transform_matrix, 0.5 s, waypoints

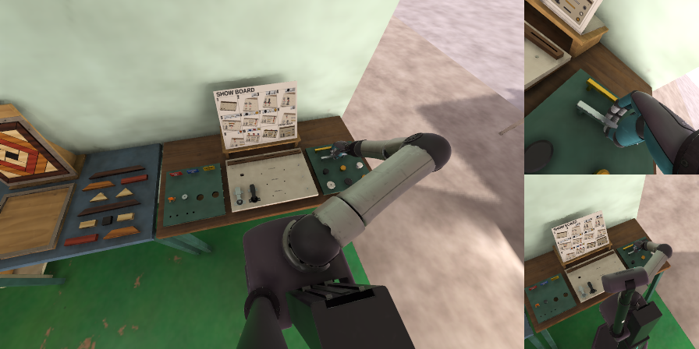R 517 -385 911, 0 0 -100, 100 0 0, 8, tips 15 37 124, 23 60 125, 6 60 125, -10 40 63, -21 39 57. Base. Head -12 60. Camera 7 137 1753, 49 -10 -87, -20 -98 0
matrix: -0.004 1.000 0.004 0.517 1.000 0.004 0.000 -0.385 0.000 0.004 -1.000 0.911; gripper: 0.008; thumb: 0.015 0.037 0.124; index: 0.023 0.060 0.125; middle: 0.006 0.060 0.125; ring: -0.010 0.040 0.063; little: -0.021 0.039 0.057
base: 0.000 0.000 0.000
head: -0.201 1.049

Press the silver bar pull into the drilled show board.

matrix: -0.004 1.000 0.004 0.516 1.000 0.004 -0.001 -0.375 -0.001 0.004 -1.000 0.958; gripper: 0.000; thumb: 0.017 0.055 0.117; index: 0.021 0.049 0.121; middle: 0.006 0.050 0.121; ring: -0.010 0.041 0.058; little: -0.021 0.040 0.053
